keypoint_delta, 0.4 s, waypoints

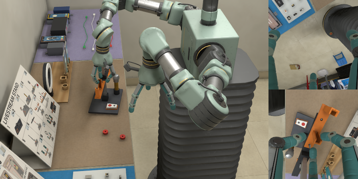R -162 945 1398, -8 100 -1, -97 -8 22, 36, tips 0 -26 146, 23 13 146, -23 13 147. L 51 771 1002, 0 100 0, -8 0 100, 142, tips 0 82 147, 71 -41 147, -71 -41 147. Base. Camera 1959, -1 59 81, 100 1 0

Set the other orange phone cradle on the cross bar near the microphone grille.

R498428516497499498508501504t500500500i501501500m500500500 L500500500500500500500500500 B500500500
